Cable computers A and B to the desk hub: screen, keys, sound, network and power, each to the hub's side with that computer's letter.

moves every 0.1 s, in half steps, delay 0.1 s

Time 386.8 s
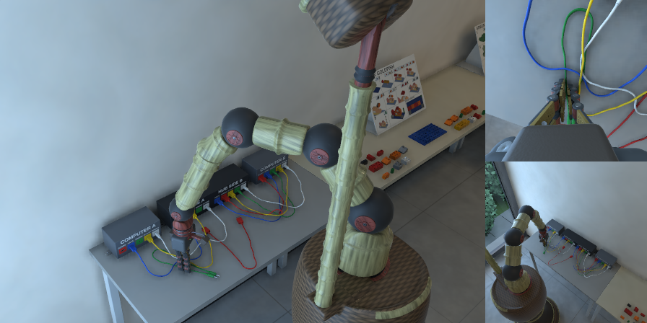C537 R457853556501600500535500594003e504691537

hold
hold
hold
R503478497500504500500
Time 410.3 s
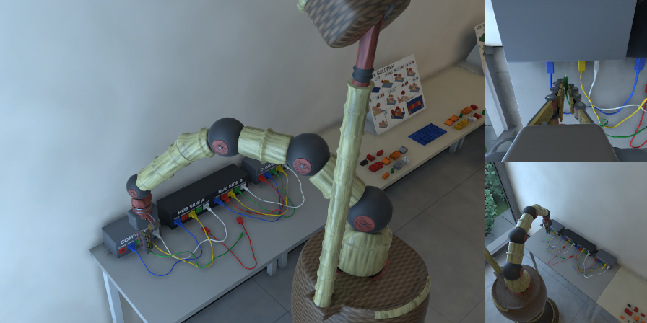C537 R423842569502600500575499566009e495703541

R500502504
hold
hold
hold
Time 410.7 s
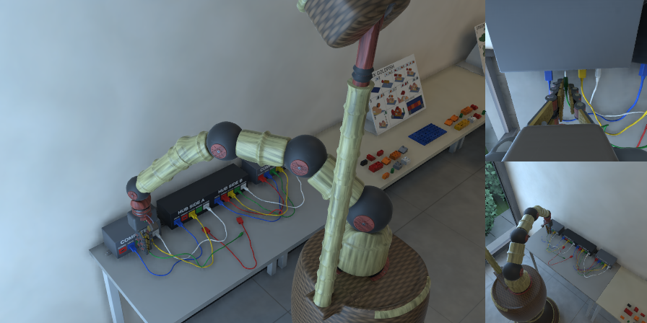C537 R421846572500600500576500564009e494706541

R499496503
R496496506
R493494510
R492494512
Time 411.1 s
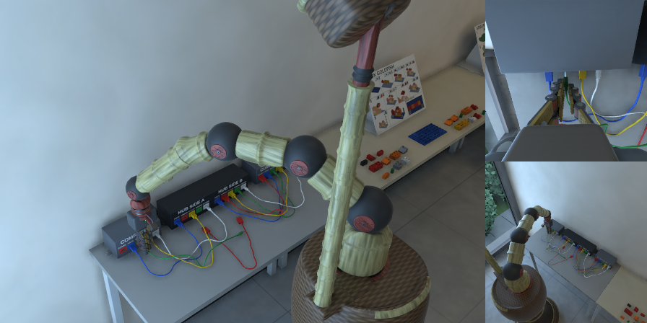C537 R420846572501600500576500565009e494706542

R488494518
R484496524
R480490529
R479490527
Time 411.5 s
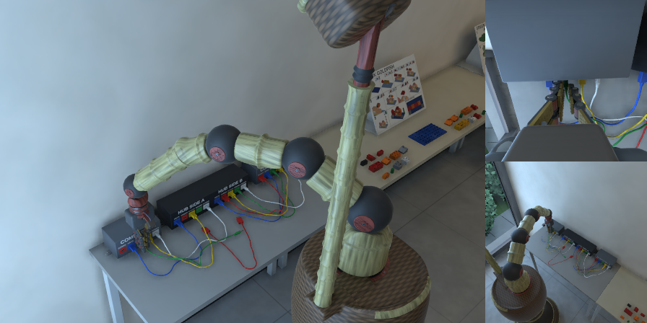C537 R418846575501600499576499565009e493710543

R480490524
R486490517
R491492510
R499494503
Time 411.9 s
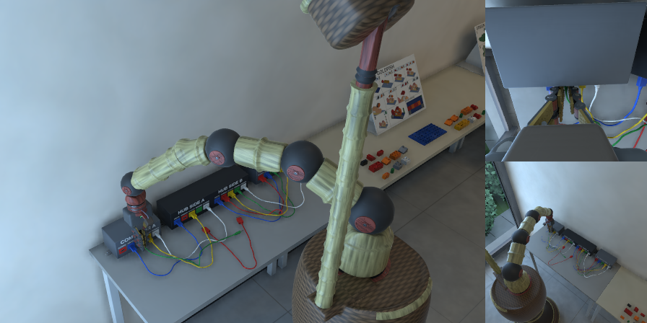C537 R417846576503600498576499565009e492713545

R502494499
R505494498
hold
hold
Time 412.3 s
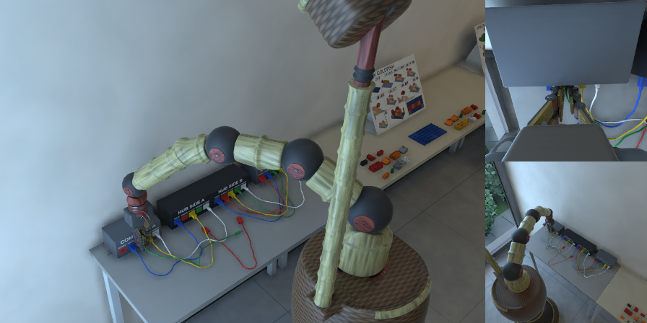C537 R417846576501600499576500565009e493711544

R504492498501502502510
R504492498501502502507
hold
hold
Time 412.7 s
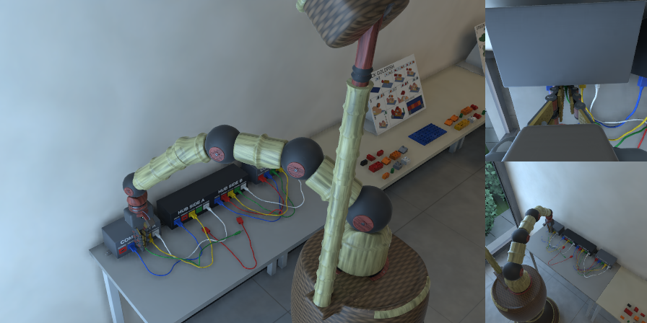C537 R417846576500600499576500565010e493710544

R505494498
R507478501500502500500
R515460504500508500500
R533450510500520500500
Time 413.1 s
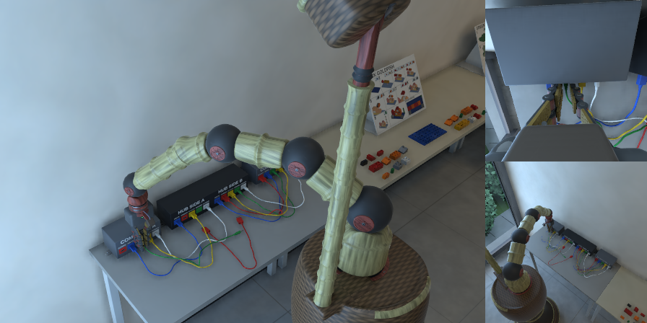C537 R418845576500600500577500564016e494708544

R551454512500532500511
R564466518500538500500
R570480520500540500500
R576492519500540500500
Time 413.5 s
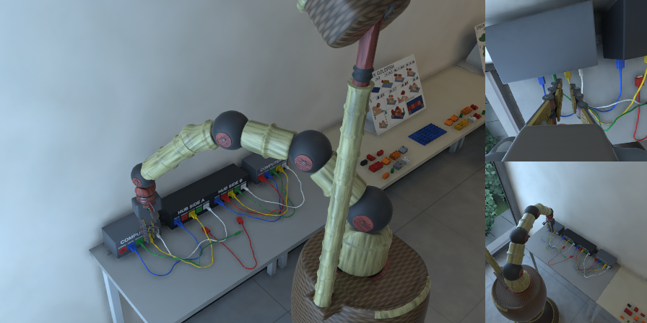C537 R426837578500600500587500549016e499697545

R576496519500540500500
R577496521500542500500
R577496521499542498500
R578496518499540498500
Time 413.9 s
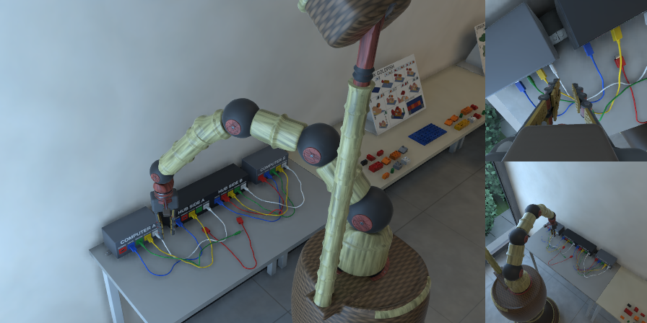C537 R441836583499600500598501522027e505690548

R578496518500540500500
R579496520500540500500
R577496521500540500500
R577496521499540498500
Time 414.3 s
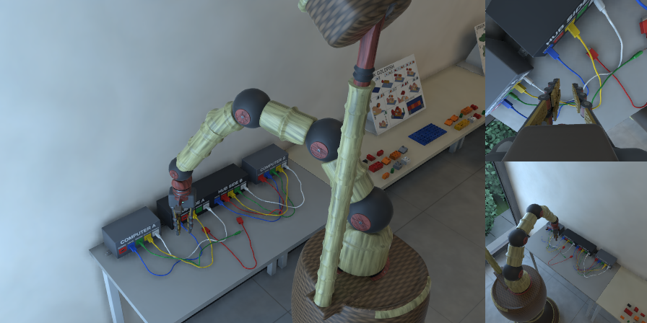C537 R456836587499600500600501494027e512684551

R576498519500540500500
R578498518500540500500
R576496519500540500500
R577496521499540498500
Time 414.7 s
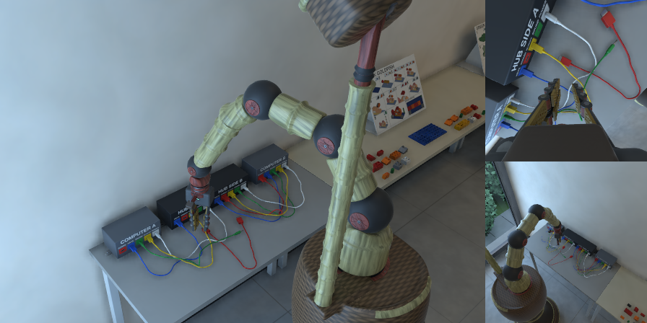C537 R471836591499600500594501466027e519680555

R577498521499542498500
R576502519500542500500
R575506517500540500500
R572512519502538499500
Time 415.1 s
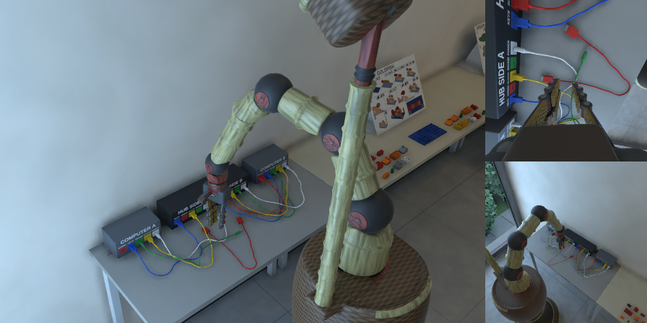C537 R486836595499600500580500440027e527676559

R564514518502536499500
R553518512499530498500
R540512511500522500500
R525508507500512500500
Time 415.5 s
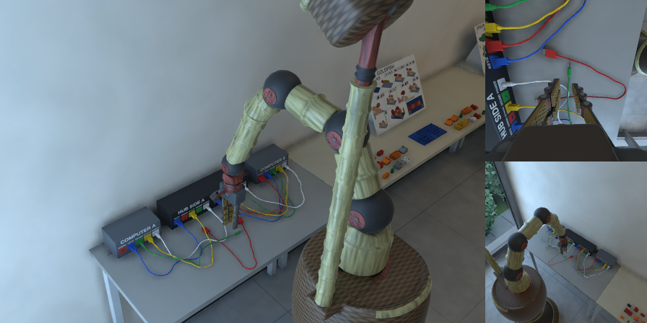C537 R497839598500600500565500424027e532677563

hold
hold
hold
hold
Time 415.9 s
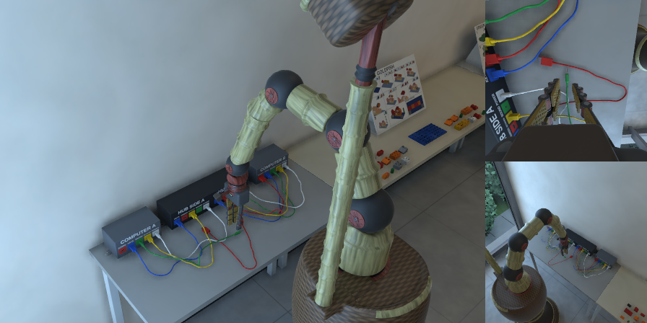C537 R501841599500600500559500419027e533677565

R501512497500502500494
R501528497
R503544497
R502544499
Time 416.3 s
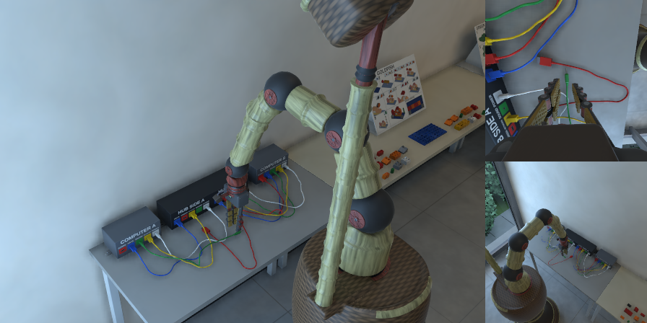C537 R501844599500600500558500419027e532680565

R504538498
R502524499
hold
R502500499
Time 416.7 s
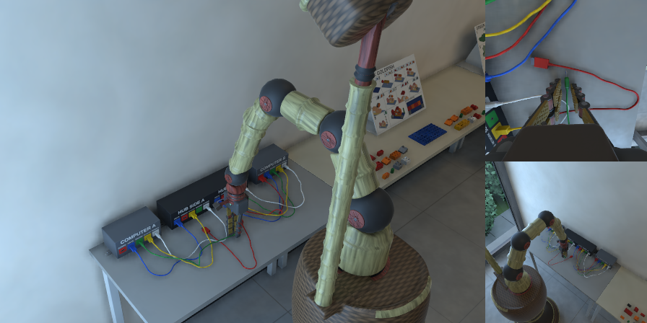C537 R501852599500600500558500419021e530686568

R502498499500500500479
hold
hold
hold
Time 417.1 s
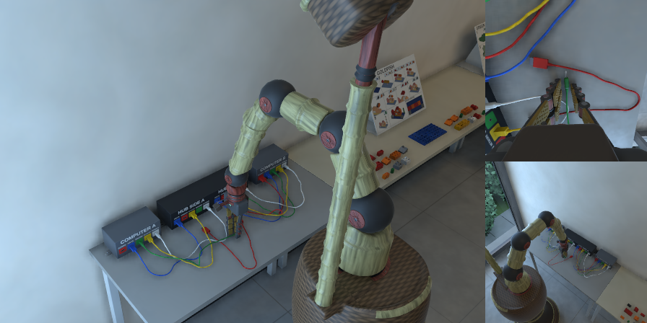C537 R501852599500600500558499419021e529687568

hold
hold
hold
hold
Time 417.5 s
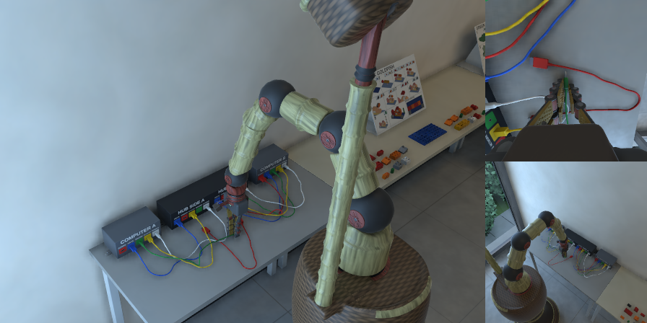C537 R501853599500600500558499419009e529687568

hold
hold
R501476497500498500500
R498458495500492500500
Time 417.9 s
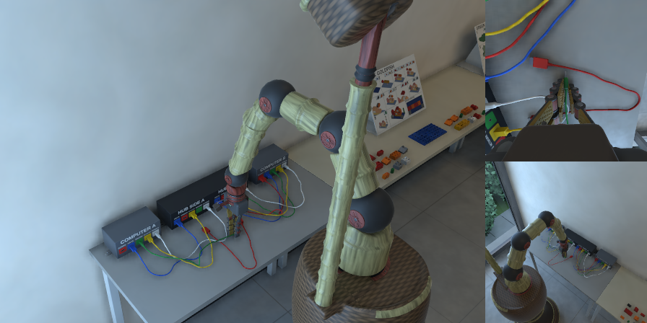C537 R501853599500600500558499419009e529687568

R495452493503480501500
R499460492500470500500
R499466494500464500500
R497470497500462500500
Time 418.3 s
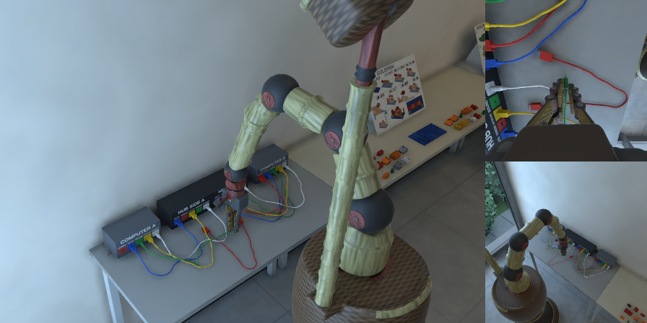C537 R500844597500600500570500428009e531680565

R492476501500462500500
R489482505499462498500
R486486508499460498500
R482488510500460500500
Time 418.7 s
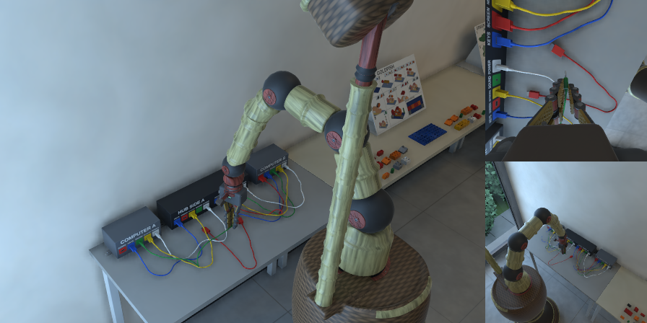C537 R498840598500600500586500449009e531677563

R480490513500462500500
R480492513500462500500
R479496516500462500500
R477496517501460502500
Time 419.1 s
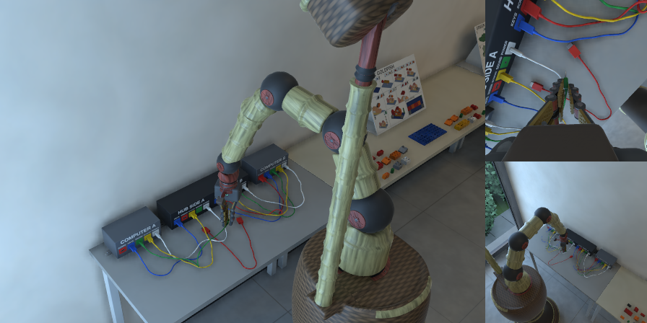C537 R493839600501600500597499475009e530678563

R477498517501462502500
R477498517501462502500
R476498519500462500500
R478498519500460500500
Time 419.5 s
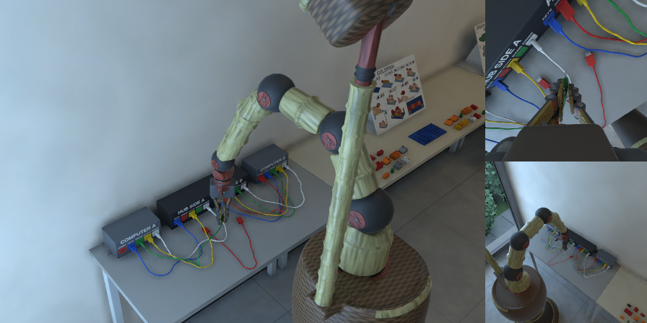C537 R488840604500600500600500502009e528680564

R476498519500460500500
R475496518501462502500
R477498517500462500500
R477498517500462500500
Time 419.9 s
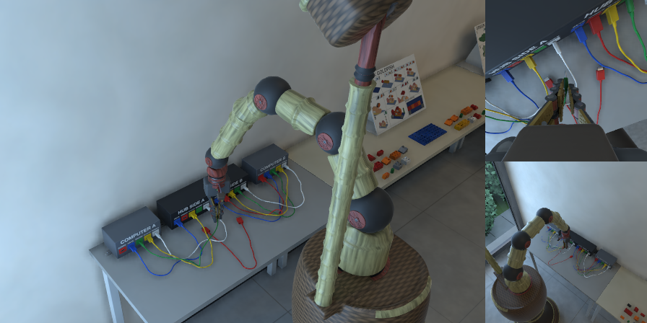C537 R483840608500600500596500528009e526683566

R476500519500462500500
R472502521503462501500
R476508519501464502500
R476514519501470502500
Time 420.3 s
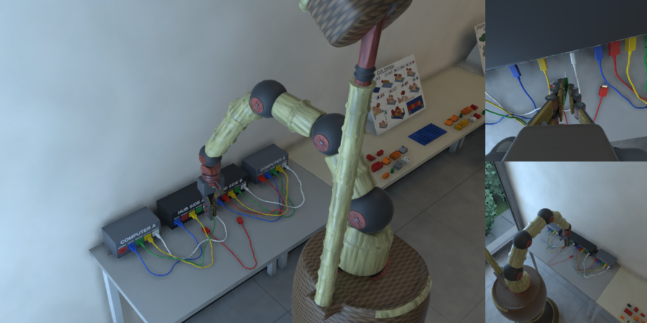C537 R477841612500600500585500553009e523687567

R479520518500478500500
R482522514502488499500
R491516508501494502500
R497504503501498502500
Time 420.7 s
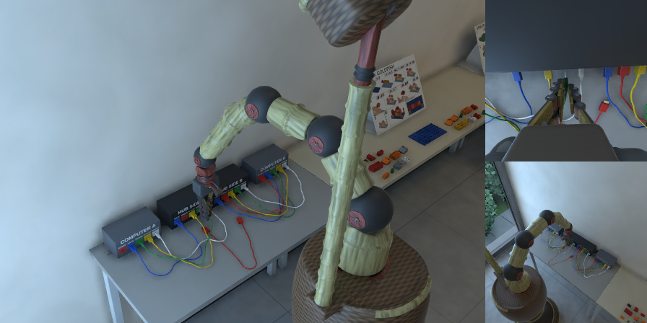C537 R473845615501600500577500564009e520693569

hold
hold
R504496498
hold
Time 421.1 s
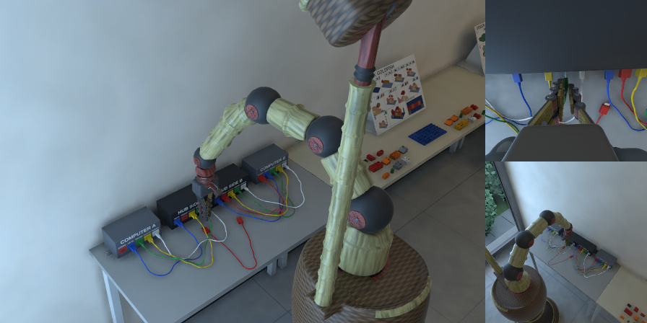C537 R472846616500600500577500564009e520694570

hold
R501496502
R498496505
R495496509
R492496512
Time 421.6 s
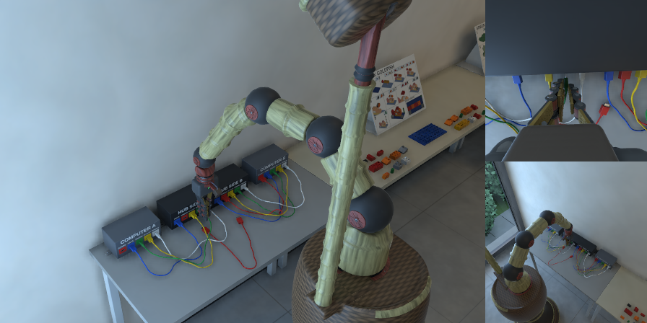C537 R472846616500600500577500564009e520694570

R488496516
R484496522
R481492526
R481492526
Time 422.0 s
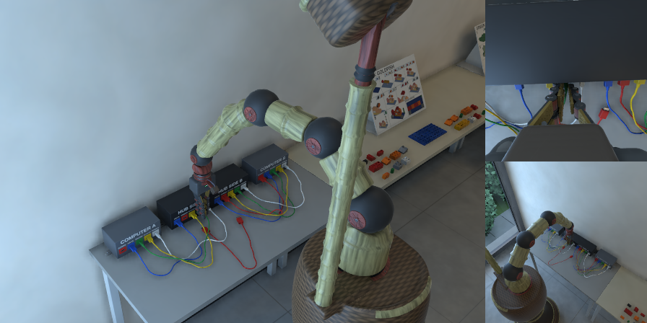C537 R469846619501600499576500564009e519696571

R481492526
R486492519
R492494512
R499494503
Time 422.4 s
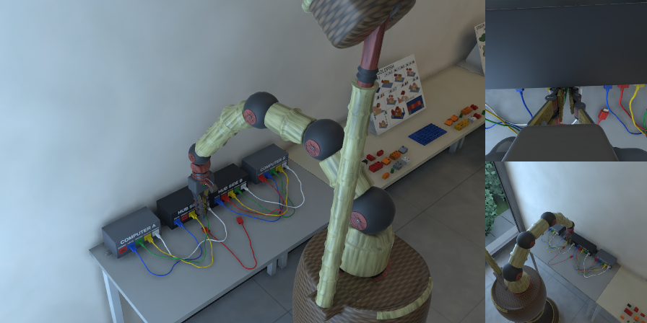C537 R469846620502600498576500565009e518699572

R502496499
R505494498
R505494498
hold
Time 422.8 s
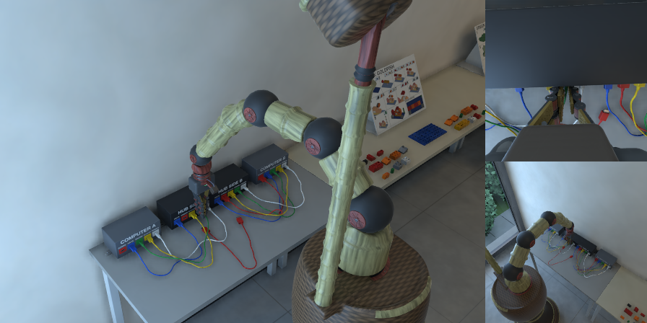C537 R469846620500600500576500565009e519697572

hold
R505494498500500500510
R505494498500500500507
hold
hold
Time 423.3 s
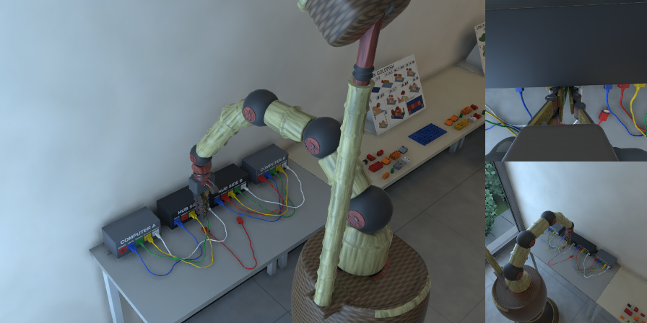C537 R469846620500600499576500565009e519697571

hold
hold
R502486499
R506466499500502500500
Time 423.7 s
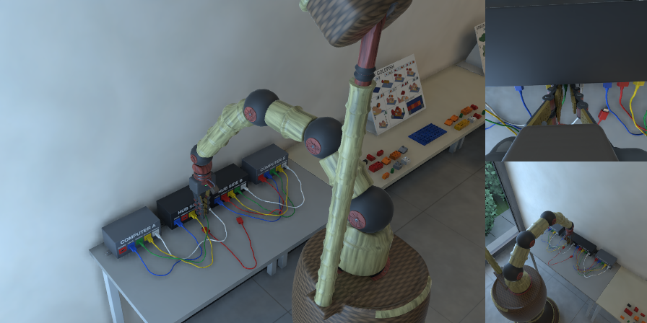C537 R469846619500600500576500565016e519696571

R529448496501508502515
R564446492500516500500
R596458489500522500500
R610478487500524500500
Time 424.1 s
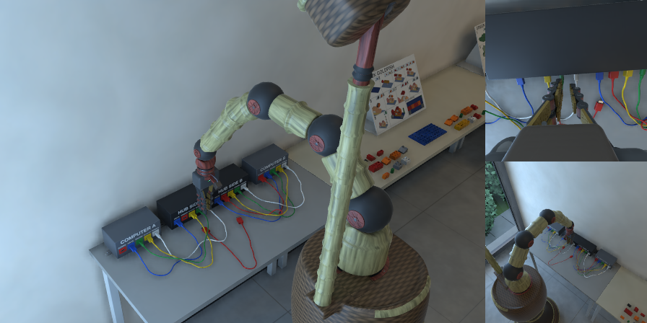C537 R474839619500600500580500560016e523688570

R614500485500524500500
R607514486499524498500
R590520487499520498500
R572522490499516498500
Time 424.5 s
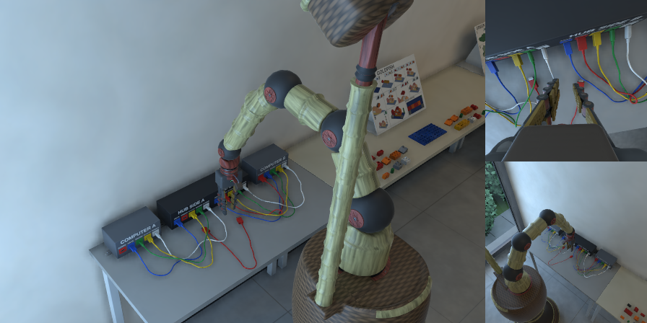C537 R496837616499600500589500546031e534680571

R547516493499510498500
R524506496
R506498499500502500500
hold
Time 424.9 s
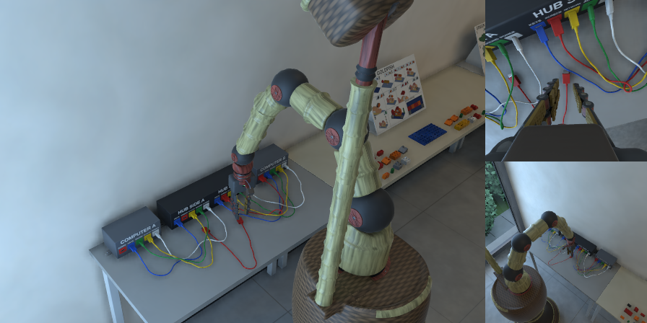C537 R506841615500600500592500539031e538680572

hold
R502512499
R503528501500502500500
R504542498
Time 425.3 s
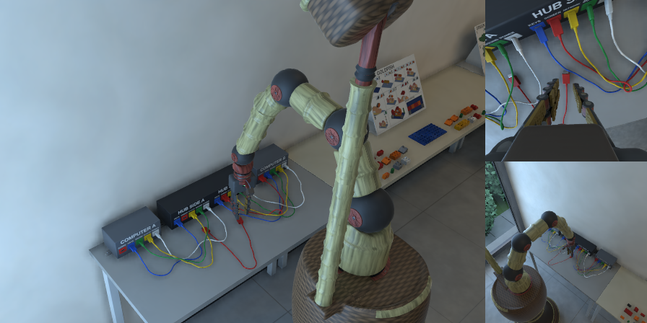C537 R506842615500600500592500539031e538681573

R504542500500502500500
R504534498
R502522499
R502508499
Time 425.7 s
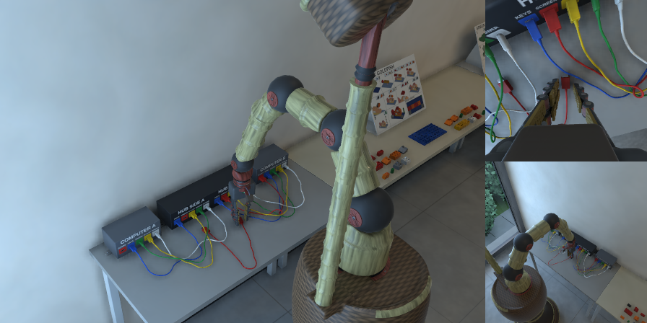C537 R506850615501600499593500537031e536688576

hold
hold
R504496498501500502481
hold
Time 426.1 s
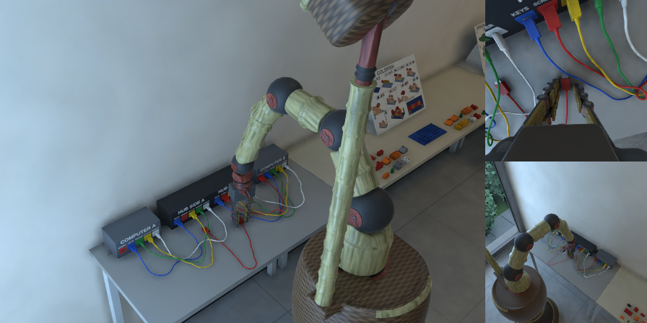C537 R506852615500600500593500537031e535689576

hold
hold
R502498499
hold
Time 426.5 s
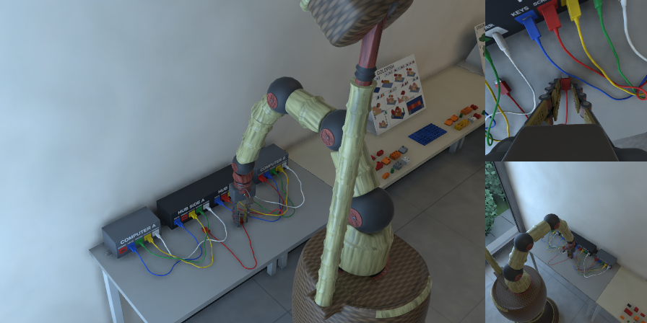C537 R507852615500600500593500537021e536689576

hold
hold
hold
R502498499500500500490
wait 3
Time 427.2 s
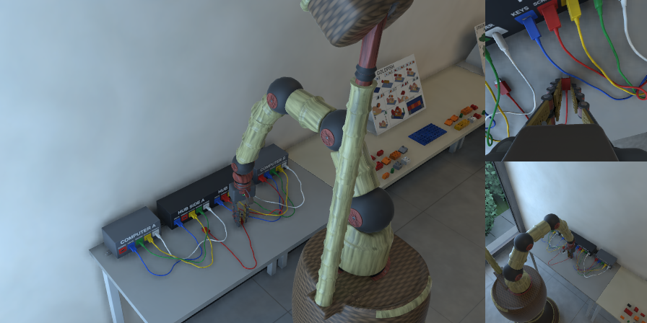C537 R506852615500600500593500537019e535689576

hold
hold
hold
R509488485
R514476472
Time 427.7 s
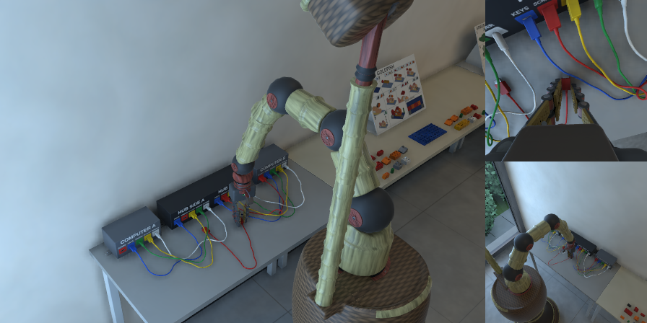C537 R506852615500600500593500537019e535689576

R511460475
R505454491
R501466502
hold
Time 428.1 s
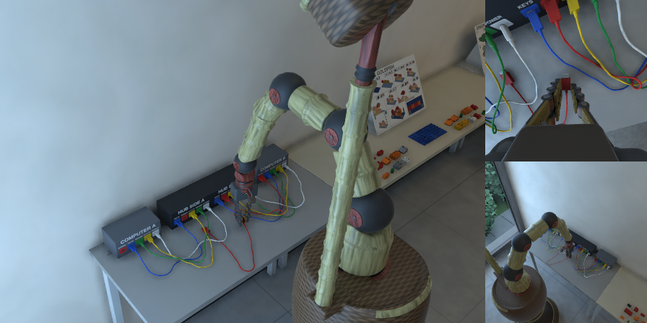C537 R508846611500600501593500537019e537682572

hold
hold
hold
R504474494
